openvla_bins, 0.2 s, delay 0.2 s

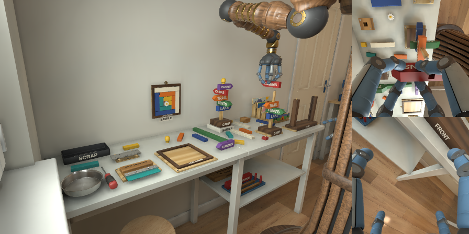R 1096 124 1424, -33 60 73, 87 -12 48, 195, tips 0 -110 179, 109 0 179, 0 109 179, -109 0 179. L 616 -237 1393, -2 98 21, 98 7 -20, 36, tips 0 28 178, 28 1 177, -2 -27 178, -28 -1 178. Base. Camera 1309, 1 -96 -26

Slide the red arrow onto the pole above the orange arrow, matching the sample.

128 128 128 128 128 128 255 128 128 128 128 128 128 128 128 128 128 128 128 128 135 131 128 128 128 27 128 128 128 128 128 128 128 128 128 128 128 128 128 128 128
